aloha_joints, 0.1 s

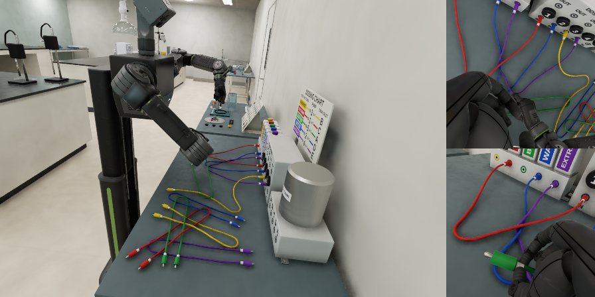R joints 50 9 -112 109 -1 -67 119, 283 154 60, -12 44 -89, 97 25 -1, 0, tips 15 38 90, 15 52 91, 5 37 53, -9 36 47, -18 35 43. L joints 41 101 -41 129 130 -65 83, 331 241 366, -27 -91 -32, -43 -18 88, 11, tips 15 -23 90, 14 -56 92, 5 -36 62, -8 -34 56, -18 -32 50. Torso joints 872. Base. Camera 405 -978 628, -1 91 -41, 99 6 9
[0.712, 1.756, -0.709, 2.254, 2.269, -1.131, 1.456, 0.13, 0.015, -0.023, 0.090, 0.014, -0.056, 0.092, 0.005, -0.036, 0.062, -0.008, -0.034, 0.056, -0.018, -0.032, 0.050, 0.877, 0.155, -1.952, 1.905, -0.014, -1.174, 2.082, 0.00, 0.015, 0.038, 0.090, 0.015, 0.052, 0.091, 0.005, 0.037, 0.053, -0.009, 0.036, 0.047, -0.018, 0.035, 0.043, 0.872, 0.000, 0.000, 0.000]

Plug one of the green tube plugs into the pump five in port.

[0.713, 1.755, -0.709, 2.254, 2.269, -1.132, 1.456, 0.14, 0.014, -0.023, 0.091, 0.014, -0.057, 0.092, 0.005, -0.037, 0.062, -0.008, -0.034, 0.056, -0.018, -0.032, 0.050, 0.924, 0.184, -1.865, 1.936, 0.124, -1.248, 2.107, 0.01, 0.016, 0.042, 0.088, 0.016, 0.047, 0.090, 0.005, 0.037, 0.053, -0.009, 0.035, 0.047, -0.018, 0.035, 0.043, 0.871, 0.000, 0.000, 0.000]
